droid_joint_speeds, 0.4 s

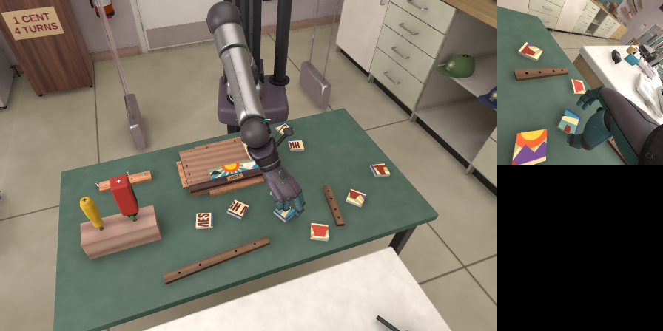R joints 16 34 27 87 14 33 -49, 626 114 895, -1 0 -100, 74 67 0, 59, tips 15 10 125, 23 83 125, 6 83 125, -10 40 66, -21 39 60. Torso joints 557. Base. Camera 1212 -4 1675, -69 1 -73, 2 100 0

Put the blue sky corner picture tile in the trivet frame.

[0.02, 0.11, 0.03, 0.06, 0.00, -0.16, -0.10, 0.39, 0.000, 0.000, 0.000, 0.000, 0.000, 0.000, 0.000, 0.000, 0.000, 0.000, 0.000, 0.000, 0.000, 0.000, 0.000, 0.000, 0.000, 0.000, 0.000]
